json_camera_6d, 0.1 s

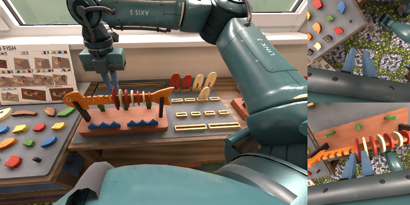R -141 -54 387, 0 71 71, 100 -4 4, 13. L -411 74 186, -1 71 71, 73 49 -48, 17. Base. Head -24 45. Camera 1173, 0 -71 -71
{"right": {"position": [-0.141, -0.054, 0.387], "rotation": [-0.055, -0.705, 0.707, 0.998, -0.038, 0.040], "gripper": 0.013}, "left": {"position": [-0.411, 0.074, 0.186], "rotation": [0.684, -0.511, 0.520, 0.729, 0.489, -0.478], "gripper": 0.017}, "base": [0.000, 0.000, 0.000], "head": [-0.418, 0.784]}

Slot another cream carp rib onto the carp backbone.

{"right": {"position": [-0.123, -0.075, 0.384], "rotation": [0.067, -0.705, 0.706, 0.998, 0.048, -0.046], "gripper": 0.026}, "left": {"position": [-0.411, 0.073, 0.186], "rotation": [0.684, -0.511, 0.520, 0.729, 0.490, -0.478], "gripper": 0.017}, "base": [0.000, 0.000, 0.000], "head": [-0.417, 0.784]}
